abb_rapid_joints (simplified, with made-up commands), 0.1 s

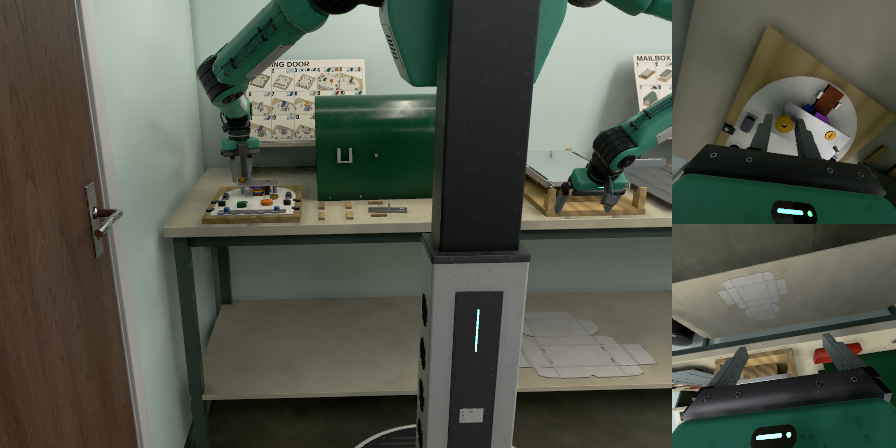R joints -17 75 -70 130 -41 -59 108, 200 -342 94, 59 0 -81, 0 100 0, 110. L joints 44 44 -51 50 63 -73 -159, 637 537 72, -1 1 -100, 36 -93 -1, 33. Torso joints 901. Base. Camera -1178 272 532, 95 -1 -32, -2 -100 -1
T_ROB_R: MoveAbsJ [-17.0,74.8,-70.2,130.5,-40.6,-58.9,107.8], v10, fine, tool0;
T_ROB_R: g_MoveTo 110.0;
T_ROB_L: MoveAbsJ [43.6,43.8,-51.3,50.3,63.0,-72.6,-159.3], v10, fine, tool0;
T_ROB_L: g_MoveTo 33.3;
Set_torso [900.8];
Set_base [0.0,0.0,0.0];

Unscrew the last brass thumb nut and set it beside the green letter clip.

T_ROB_L: MoveAbsJ [43.6,43.6,-51.0,50.2,62.8,-72.7,-156.9], v20, fine, tool0;
T_ROB_L: g_MoveTo 14.3;
Set_base [0.0,-0.1,0.0];
